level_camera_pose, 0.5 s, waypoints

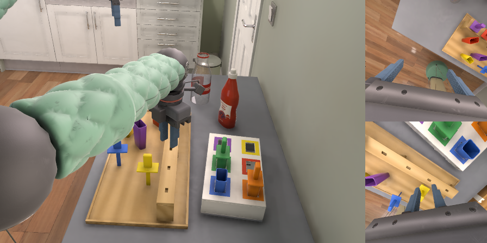R -17 525 692, 0 100 0, 68 0 -73, 29. L -229 359 1199, 0 100 0, 25 0 -97, 110. Camera 690, 2 56 83, 100 -4 0
R496631423500600500568500427029 L443590550500600500525500403110

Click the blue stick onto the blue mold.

R464633437500600500514500401029
